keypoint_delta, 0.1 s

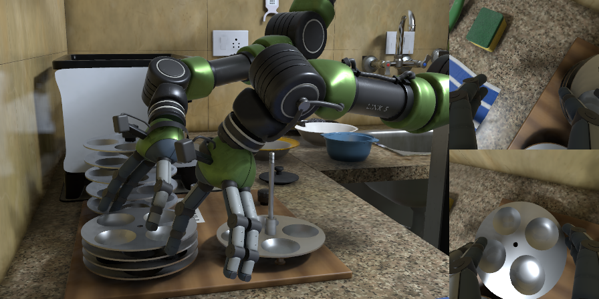R -142 254 712, -37 83 -41, -61 11 79, 125, tips 0 -71 146, 12 69 147, -12 74 145. L -27 260 576, -25 90 -36, -64 12 76, 118, tips 0 67 146, 12 -68 147, -12 -68 147. Camera 1188, 0 22 98, 100 0 0

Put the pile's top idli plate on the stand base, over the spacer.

R502490500497501503503500496t500500500i500500500m500495502 L500491501498501503503500496t500502500i500500500m500500500
